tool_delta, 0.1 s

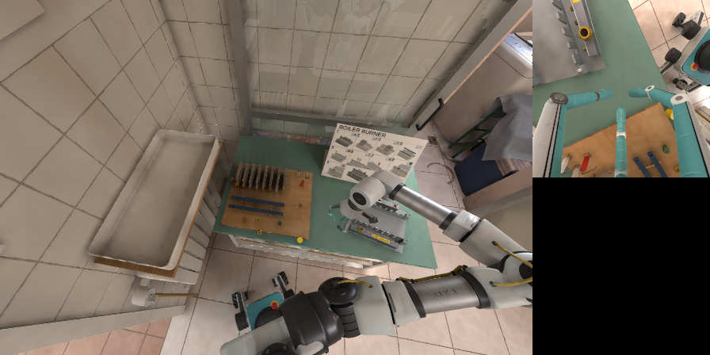R 316 867 278, 0 100 0, -93 0 -36, 28, tips 0 -20 200, 18 10 200, -18 10 200. Base. Camera 991, 0 86 50, 100 0 0

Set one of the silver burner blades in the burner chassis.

R494502504497499505500t500500500i500500500m500500500 B500500500
